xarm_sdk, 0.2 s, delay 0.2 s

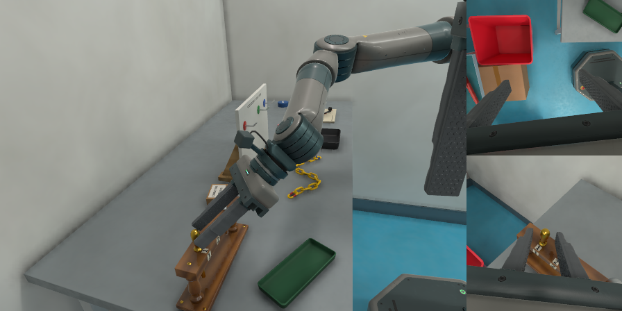R 733 328 153, 70 33 -63, 42 -91 0, 42. L 423 555 385, 0 0 -100, 0 -100 0, 128. Camera 540 725 530, 24 -86 -45, -97 -22 -9
right.set_servo_cartesian([732.6, 327.7, 153.0, -179.9, -50.9, 24.9])
right.set_gripper_position(278)
left.set_servo_cartesian([423.1, 554.7, 384.6, 179.9, 0.1, 0.1])
left.set_gripper_position(850)

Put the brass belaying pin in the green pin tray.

right.set_servo_cartesian([738.3, 330.2, 147.8, -179.8, -51.0, 24.9])
left.set_servo_cartesian([422.9, 554.2, 384.9, 179.9, 0.1, 0.1])
